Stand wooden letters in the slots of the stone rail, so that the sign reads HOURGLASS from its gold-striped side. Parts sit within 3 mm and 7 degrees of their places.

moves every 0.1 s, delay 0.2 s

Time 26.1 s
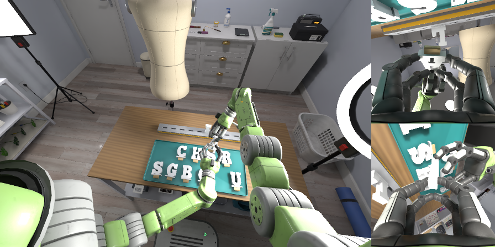C552 R536668358455582465481453414009t518489645i518513646m482505642r482495642e555603304 L534676346525514596405483527050t518531647i518466647m482488642r482512643e454643252

R500499502 L500500502t500502499i500498499m500497500r500503500
R500499503501499500500 L497499499498500500500t500508500i500492500m500484503r500516503
R501499504504499498500 L493498493494499500500t500510500i500489500m500477504r500524504
R502498506507499497500 L485498487489498501500t500507500i500492500m500478504r500523504
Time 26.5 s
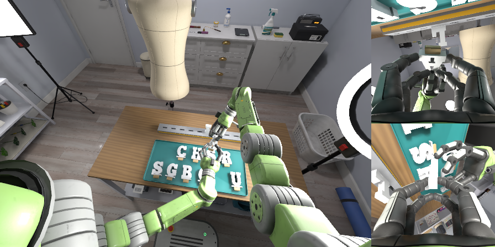C552 R536668359456582465481453414009t518489645i518514646m482505642r482495642e555602305 L534676347525515596405483527057t518535647i518463647m482484643r482516643e454643252

R504498509508499495500 L475499484483497502500t500501500i500497500m500485502
R506499512509499495500 L466502485479496502500i500502499r500507500
R508500515510499495500 L459504487476495502500i500504500m500496500
R510501516510499494500 L455506489475495503500i500504500r500502500
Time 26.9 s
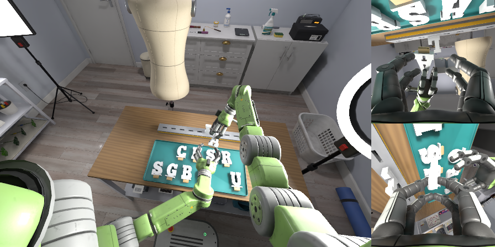C552 R538667364461588474480464409009t518489645i518514646m482505642r482495642e555604304 L524677342520537590404487527069t518541647i518456647m482462647r482538647e445640248

R511501516510499494500 L454507491475495503500i500503500
R511502515510498495500 L453508493475495502500
R511503515510499495500 L453509493475495502500
R511503515510499494500 L453510493475495503500e509495492
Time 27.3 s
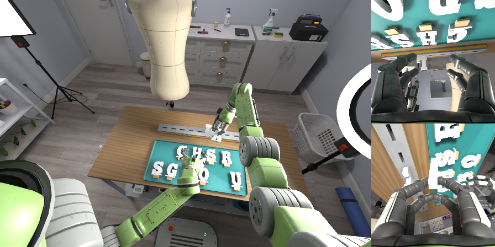C552 R543669372469594486480479404009t518489645i518514646m482505642r482495642e555606303 L505681337513568572403493524065t518540647i518460647m482461646r482540647e439635240

R510505515511499494500 L454510494476495503500e515497499
R508508515510499494500 L454511494475495503500e518497506
R506510515510499495500 L453512494475495503500
R503510513510498495500 L453514494475495503500
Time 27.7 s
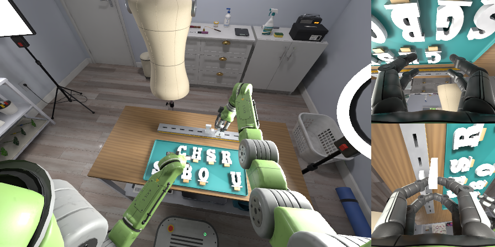C552 R548672380478598501481497402009t518489645i518514646m482505642r482495642e555608302 L482687333506592540402498519065t518540647i518460647m482461646r482540647e444633238

R499511509508499496500 L454515493475495503500
R497509507506499497500 L458516490477495503500
R496508504504499498500 L465516489480496503500
R497506502 L474514489485497503500
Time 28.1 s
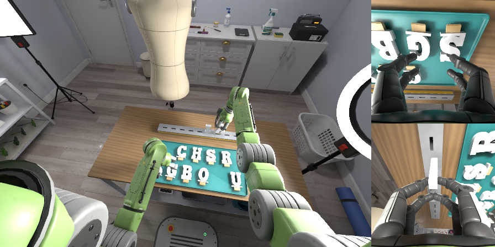C552 R548677384483598511483508402009t518489645i518514646m482505642r482495642e553612301 L464694329502600507401501513065t518540647i518460647m482461646r482540647e450632247

R498504500 L484511490491498502500
R499501500 L493507492495499501500
L497503495
hold
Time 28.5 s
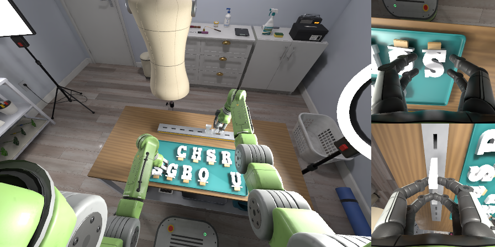C552 R547678385484598512483509402009t518489645i518514646m482505642r482495642e553612301 L459698325500600495401501511065t518540647i518460647m482461646r482540647e451632251

hold
hold
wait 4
R501499499500501499500 L500500498
R501499499498501499500 L499502498
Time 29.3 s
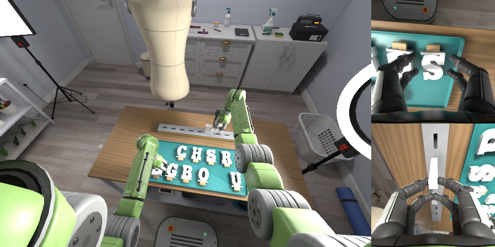C552 R547678385484598512483509402009t518489645i518514646m482505642r482495642e553612301 L458698325500600495401500510065t518540647i518460647m482461646r482540647e451632251

R500501499 L499504498500499501500
R499503499 L499504499
R500505498 L500504499
R500504499 L500504499
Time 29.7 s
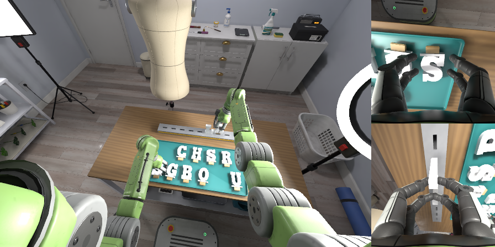C552 R547679385484598510482507402009t518489645i518514646m482505642r482495642e552611302 L458700325499600495400499510065t518540647i518460647m482461646r482540647e451632251

R500504499 L500504499
R500505499 L500504499
R500505499 L500504499
R500505499 L500504500
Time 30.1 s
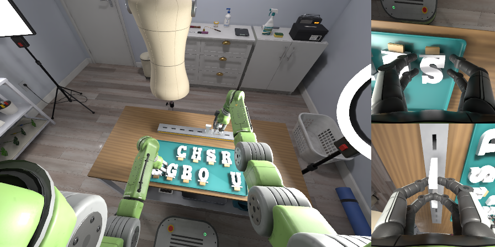C552 R547682386484598510483507402009t518489645i518514646m482505642r482495642e552611302 L458702325499600495400500510065t518540647i518460647m482461646r482540647e451632251

R500503498
L500501499
hold
hold
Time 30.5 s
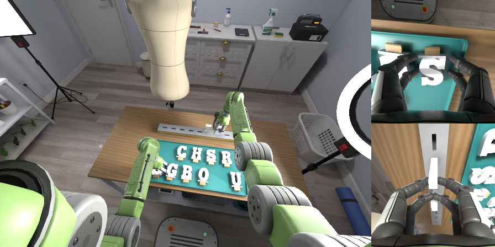C552 R547683385484598510483507402009t518489645i518514646m482505642r482495642e552612302 L458703325499600495400499510065t518540647i518460647m482461646r482540647e451633251

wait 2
Rt500524486i500463477m500473482r500527482 L501500499500500499500t500497500i500503500m500503500r500497500
Rt500509496i500486494m500490495r500510495 L502500499t500492500i500508500m500508500r500492500
Rt500499500i500500501m500500501r500500501 L501500499t500488500i500512500m500512500r500488500
Rt500499500i500501500m500501500r500499500 L500500499t500492500i500508500m500508500r500492500
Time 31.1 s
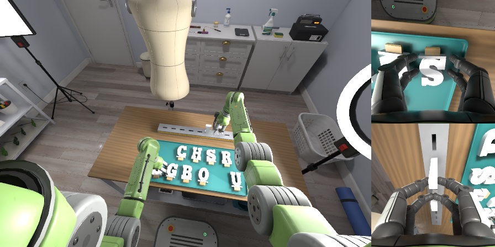C552 R547683385484598510483507402010t518488646i518514646m482505642r482495642e552612302 L458703325500600495400500510059t518537647i518462647m482463647r482537647e451633251

R500500499t500499500i500501500m500501500r500499500 L500501499t500490497i500515497m500514497r500486497
Rt500499499i500502499m500501499r500499499 Lt500476492i500534488m500531489r500470489
Rt500495499i500505499m500507500r500493500 L500502499t500464484i500550475m500546476r500455477
R500498499t500488500i500511500m500514502r500486502 L500500500t501463484m500546476
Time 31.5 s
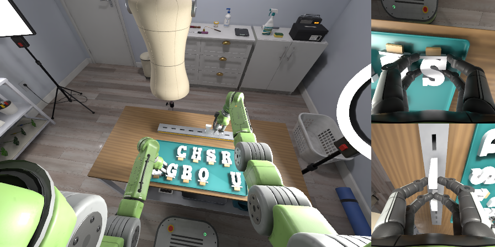C552 R547683386485598510483507402015t518486646i518516647m482507643r482493643e552612303 L458703325500600495400500509050t518533647i518467647m482470646r482528646e451633252

R501494498i500509501m500515503r500485503 L502493502502501500500m500546477r500460479
R501490497t500494501i500505501m500512503r500488503 L506485505504501500500t501464485r500462480
R502484495498501501500 L517477509509502500500i500541480r500467483
R503478494496501502500m500504501 L529472513514503500500
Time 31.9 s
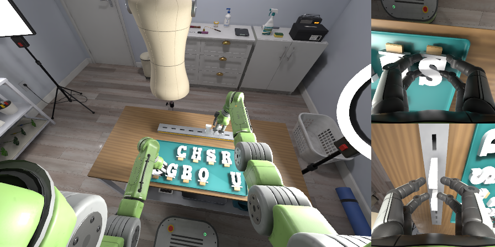C552 R547681385485598510482507402035t518475646i518525647m482521646r482478646e553612301 L460701326500600497401500510042t518531646i518473645m482471645r482521644e451632251

R503474490494501503500r500498500 L543472515518505499500
R502473487492501505500 L554474516520505499500
R500474483490501506500r500499500 L560478516521505499500
R499475480488501506500 L563482516521505499500
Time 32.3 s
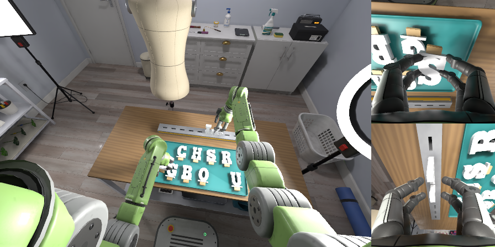C552 R548671381480598503481499402035t518475646i518525647m482525647r482475646e554608303 L477689333500598522401497516042t518531646i518473645m482471645r482521644e449632247

R497479477487502507500 L564485515521506499500
R496482475487502507500 L564487514521506499500
R495486472488501507500 L564489513522505498500
R493489472488501507500 L563490513522505498500
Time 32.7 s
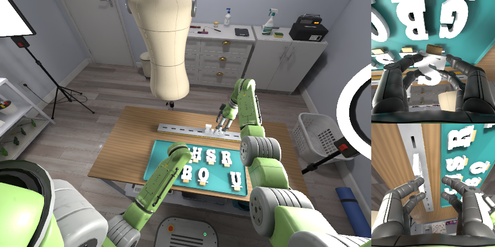C552 R547663373472595489479483404035t518475646i518525647m482525647r482475646e556603303 L501683340503588547403492521042t518531646i518473645m482471645r482521644e451634251

R493494474487502507500 L557491511521506499500
R493499478487502507500 L548493509521506499500
R494503485489501506500 L534495506518505499500
R495504490492500504500 L522495504513504499500
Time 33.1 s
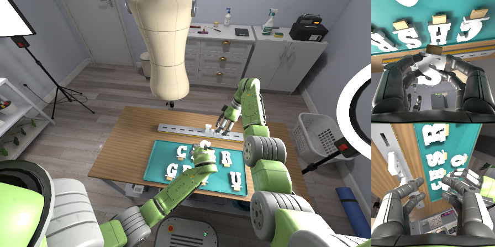C552 R544659362462589474479465409035t518475646i518525647m482525647r482475646e557601302 L526679346508570571404486525042t518531646i518473645m482471645r482521644e459636257

R497502495496500502500 L510497502507502499500
R498500497 L503499500503501499500
L499499499
hold
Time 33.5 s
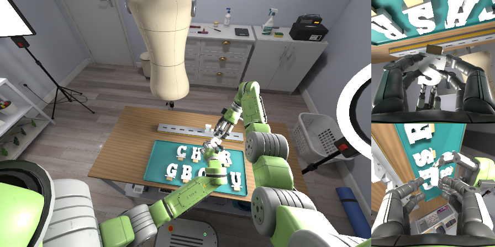C552 R542661359457584466481455413035t518475646i518525647m482525647r482475646e558600304 L535677348512558581405483527042t518531646i518473645m482471645r482521644e461637257

hold
hold
hold
hold
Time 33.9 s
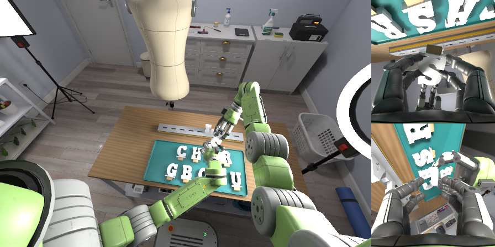C552 R542661359457584466481455413035t518475646i518525647m482525647r482475646e558600304 L535677348513558581405483527042t518531646i518473645m482471645r482521644e461637257

hold
L499500500499499498500
L499500500498497496500m500546476r500468484
L499499501496496495500
L498498502495496494500
R499499499 L498496501496497495500
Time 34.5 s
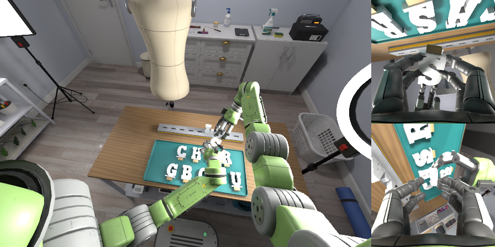C552 R542661359457584466481455413035t518475646i518525647m482525647r482475646e558600304 L534677348513559580404487525042t518531646i518473645m482471645r482521644e461637257

L499496500497497496500
hold
hold
hold
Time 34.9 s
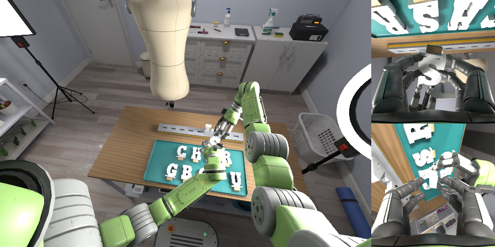C552 R542661359457584466481455413035t518475646i518525647m482525647r482475646e558600304 L534676349513562577402495521042t518531646i518473645m482471645r482521644e461637258

R498504496t500504500i500495500m500495500r500504500
R496509494500501500500 L499499499
R494512493t500504500i500495500m500495500r500504500
R493512493t500504500i500494500m500495500r500504500
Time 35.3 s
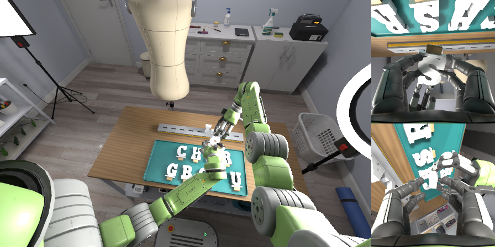C552 R542662358457584466481455413031t518477646i518523647m482523647r482476646e558602303 L534676349513562577402495521042t518531646i518473645m482471645r482521644e461637258

R494512493t500504500i500495500m500495500r500504500
R495509495t500504500i500494500m500495500r500504500
R496505497t500504500i500494500m500495500r500504500
R497502498t500504500i500494500m500495500r500504500 L500499499
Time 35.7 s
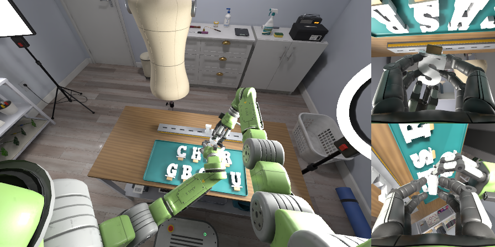C552 R539668356457584466480455413018t518482646i518516647m482517647r482482646e556606300 L534676349513562577402495521042t518531646i518473645m482471645r482521644e461637258

R499501498t500504500i500499499m500495500r500504500
Rt500499500i500500499m500500499r500505500
Rt500506498i500488496m500490496r500509497
Rt500519491i500469485m500471485r500526487
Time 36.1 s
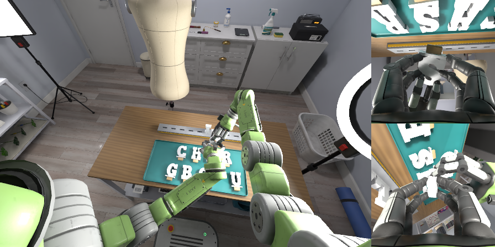C552 R539669355457584467480455413015t518484647i518515647m482515647r482485647e556607300 L534676349513563577402495521042t518531646i518473645m482471645r482521644e462636258

Rt500530482i500456470m500457471r500541472
Rt500533479i500454465m500455466r500544467 Lr500468485
Ri500455466m500456467 Lt500473490i500532487m500537484r500475490
Rt500532480m500457468 L499499499t500490498i500512497m500514497r500491498
R500499500r500543468 Lt500501500i500499500m500500501r500501500
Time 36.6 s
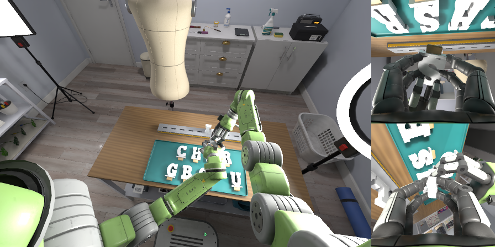C552 R539669355457584466480455413010t518487646i518512646m482512646r482487646e556606300 L534676349513562577402495521042t518532646i518473645m482471645r482521644e462636258

R500499501 L499499500t500501500m500499500
L499499501t500501500i500498500m500499500r500501500
R500499501 Lt500501500i500499500m500499500r500502500
L500499500t500505500i500495500m500495500r500507500
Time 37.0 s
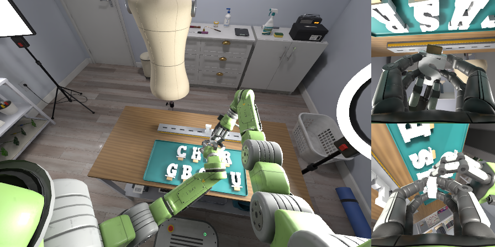C552 R539669356457584466480455413009t518487645i518512646m482512646r482487645e556606301 L534676350513562577402495521049t518534646i518470645m482468646r482523645e462636258

R500499501 L500499501t501509500i500490501m500491500r500516501
R500499503501500500500 L500499502t501507500i500489501m500490500
R504499508505499498500 L499497498498499500500t501502500i500493501m500492500r500510501
R510499513510498494500 L499495492496499500500i500498500m500498500
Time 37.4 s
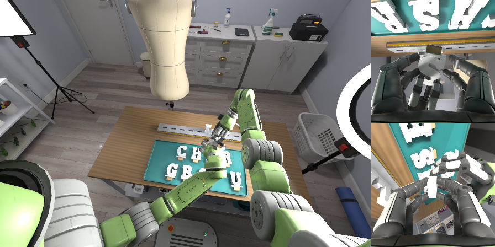C552 R539669357457584467480455413009t518487645i518512646m482512646r482487645e556606302 L534676350513562577402495521064t518541646i518461646m482461646r482535646e462636259

R520499517516497491500 L499497485493498500500i500501500m500502500
R530500521519497490500 L499503482490497500500r500501500
R540503523520497489500 L501514486489496500500
R545506525520497489500m500456468r500542470 L504524491488496501500
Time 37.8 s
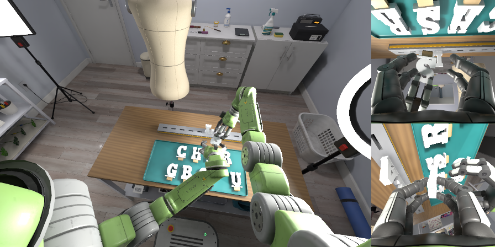C552 R550670367470594487480480404009t518487645i518512646m482512646r482487645e557609299 L534677344510571570402497518066t519541646i518459647m482459646r482539646e463635259

R541510525518497490500 L504530496488496501500
R531514524514498492500 L503530499488497500500
R517515520510499495500 L502526501488497500500
R505514516507500497500 L501521500488497500500
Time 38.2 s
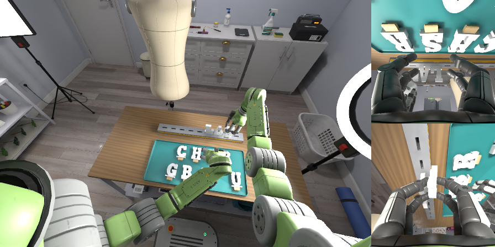C552 R566675378482598508483504402009t518487645i518512646m482512646r482487645e560613297 L535690343506582556401499512065t519541646i518460647m482460646r482539646e467634262

R498511510504500498500 L500515500490497500500
R495506506 L499510499492498500500
R496503501 L499504499
hold
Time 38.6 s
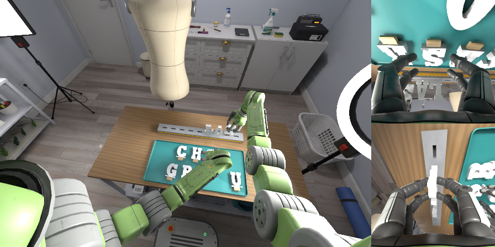C552 R566679382484598512483509402009t518487645i518512646m482512646r482487645e561613299 L536696343504589546400500509065t519541646i518460647m482460646r482539646e472633267

hold
R499498499
hold
Rt500531481i500454465
R499500499500499499500 L499500500500499500500
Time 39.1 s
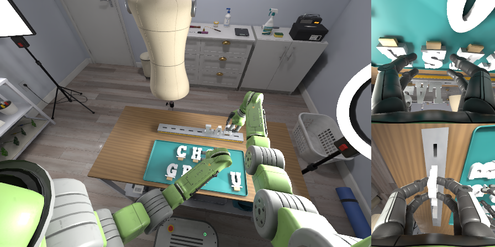C552 R566679382484598512483509402009t518487645i518512646m482512646r482487645e560613299 L536696343504589545400500509065t519541646i518460647m482460646r482539646e472633267

R499500498499499499500 L499502500
R499501498499499499500 L499503499
R499502499 L499504499
R499504499 L499505499
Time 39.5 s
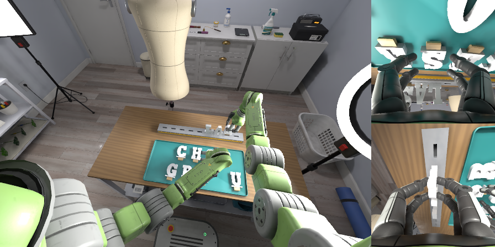C552 R566680382485598511484509402009t518487645i518512646m482512646r482487645e560613299 L536697343503589545400500508065t519541646i518460647m482460646r482539646e473633268

R499504499 L499505499
R499504499 L499505499
R499504499 L499505499
R499505499 L499504499
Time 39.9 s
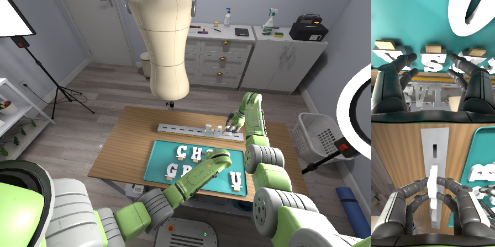C552 R566682382485598511484508402009t518487645i518512646m482512646r482487645e560613300 L536700343503589545400500508065t519541646i518460647m482460646r482539646e473633268

R499504499
R499503499
hold
hold
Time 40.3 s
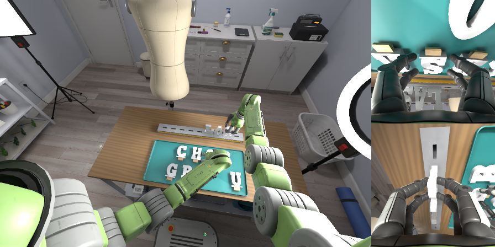C552 R566684382485598511484508402009t518487645i518512646m482512646r482487645e560613300 L536701343503589545400500508065t519541646i518460647m482460646r482539646e473633268

Rt500524487i500463476m500465478r500534480 L500500500t500497500i500503500m500503500r500497500
Rt500509496i500486494m500487494r500513495 L500501500t500492500i500508500m500508500r500492500
Rt500499500i500500501m500500501r500500501 Lt500488500i500512500m500512500r500488500
Rt500499500i500501500m500501500r500499500 L499500499t500488500i500512500m500512500r500489500
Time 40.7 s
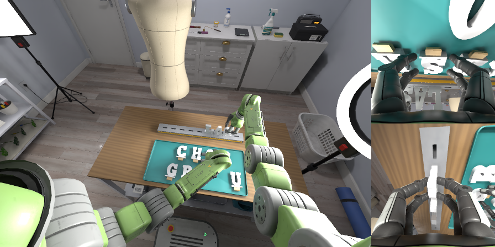C552 R566684382485598511484509402011t518487645i518513646m482513646r482486646e560613300 L536701343503589545400500508056t519536646i518464647m482464646r482535646e473633268

Rt500498500i500501500m500501500r500499500 L499501499t500491498i500514497m500513497r500487497
Rt500498500i500501499m500501499r500499499 Lt500479493i500534488m500529489r500471489
Rt500494500i500506500m500506500r500495500 Lt500466485i500550475m500541478r500459478
R499498499t500490500i500512499m500512500r500489500 L499501499t500465485i500550475m500534481r500466481
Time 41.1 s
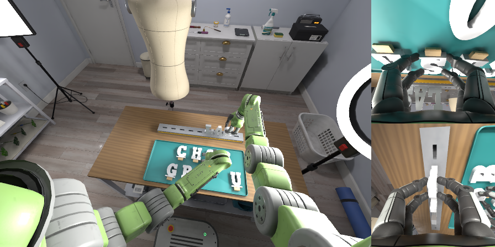C552 R566684382485598511484509402016t518483646i518515647m482515646r482484646e560613300 L536701343503589545400500508049t519532646i518467646m482487641r482512641e473633268

R500493498t500492501i500510500m500510501 L499498499501500500500t500461483i500553472m500522488r500478488
R500486496i500506500m500506500r500494500 L499494499504501500500t499463485i500551475m500519491r500481491
R499477493498501501500 L500489498511503499500t499465486i500550476m500518492r500483492
R496471490495501502500 L499485497517505499500t500467488i500548479m500516493r500484493
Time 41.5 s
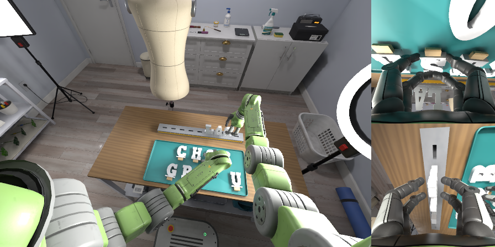C552 R566682382485598511484509402035t518475647i518525646m482525647r482474646e560614299 L536701343504588547400499509048t519531646i518467646m482495638r482505638e472634267

R490467486492501504500 L498481498522505500500t500469490i500544482m500513494r500487494
R484467482489502506500 L497479499524506500500t500472491i500541484m500510495r500490495
R479470479487502507500 L497478499525507499500t500474492i500539486m500508496r500492496
R475475477485502508500 L497478500525507499500t500476493i500536488m500505497r500495497
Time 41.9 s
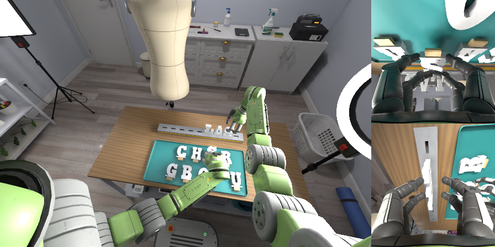C552 R562669376480598502482498402035t518475647i518525646m482525646r482474646e560610299 L536693343509571570401496516048t518531646i518467646m482494640r482505640e465637260

R471481475484502509500e496481506 L497478501526506499500t500477493i500534489m500504498r500496498
R469485475485502509500e495482505 L496479502526506499500t500478494i500532490m500503499r500497499e483510490
R472491476485503509500 L496481503526507499500m500502499r500498499
R476497479484503509500 L495485503525507500500t500479494
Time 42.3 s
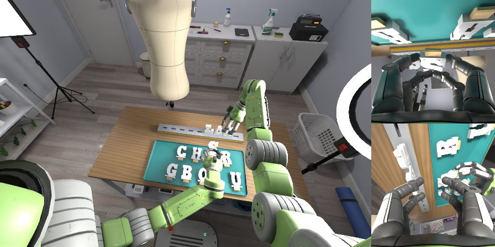C552 R551661366468593483480476405035t518475647i518525646m482525646r482474646e558604300 L535683344517542589403491523049t518531646i518467647m482494640r482506640e457641254

R482501486487502507500 L497489501522506500500i500531491m500502499r500498499
R488504491490501505500 L498493500516504499500
R494502495 L500496500509502499500
R498500497
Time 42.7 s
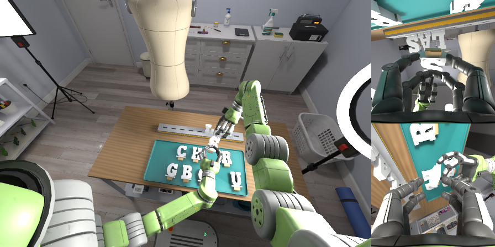C552 R542661359458584467480456413035t518475647i518525646m482525646r482474646e558600303 L534677346525512596405483527049t518532646i518467647m482493640r482506640e453643252

R499499497500500501500
L499499498501500500500
L499499499
hold
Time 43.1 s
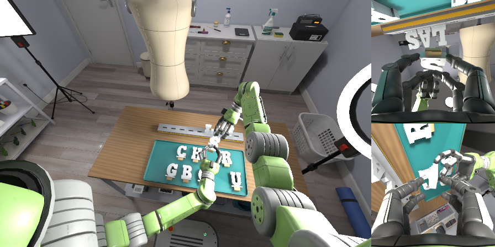C552 R542660359457584466481455413035t518475647i518525646m482525646r482474646e558600304 L534676346525510596405483527049t518532646i518467647m482493640r482506640e453644252

hold
hold
R498504497t500505500i500495500m500496500r500504500
R497508495
